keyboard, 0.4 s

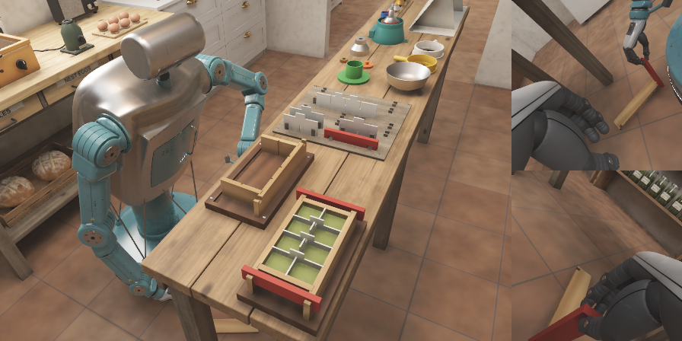R -336 1312 830, 14 99 11, 99 -12 -11, 7, tips 15 35 124, 25 56 126, 6 58 126. L -115 1089 1116, 0 100 0, 13 0 99, 25, tips 15 -27 125, 24 -67 126, 7 -67 125. Base. Camera 1479, -4 63 77, 100 6 0

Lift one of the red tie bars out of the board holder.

R> a1 r16 s1 x7
